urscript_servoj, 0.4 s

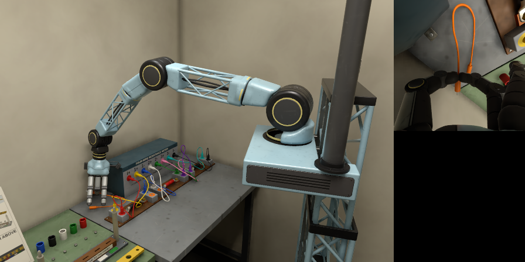R joints 8 76 -3 63 17 39 -143, 902 -100 64, 8 13 -99, -53 85 7, 0, tips 0 -14 158, 30 114 166, 0 7 160, -30 118 163. Torso joints 741. Base. Camera 78 1042 832, 26 -91 -32, -96 -28 1
servoj([0.1386, 1.3318, -0.0491, 1.0947, 0.3026, 0.6765, -2.5041])
rq_move(255)
set_thumb([0.000, -0.014, 0.158])
set_index([0.030, 0.114, 0.166])
set_middle([0.000, 0.007, 0.160])
set_ring([-0.030, 0.118, 0.163])
set_torso([0.741])
set_base([0.000, 0.000, 0.0000])

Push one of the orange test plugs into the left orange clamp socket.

servoj([0.1251, 1.1759, -0.0655, 1.1995, 0.3020, 0.7322, -2.4932])
set_thumb([0.000, -0.005, 0.153])
set_index([0.030, 0.111, 0.167])
set_middle([0.000, -0.006, 0.152])
set_ring([-0.030, 0.117, 0.164])
set_torso([0.742])
set_base([0.000, 0.000, 0.0002])
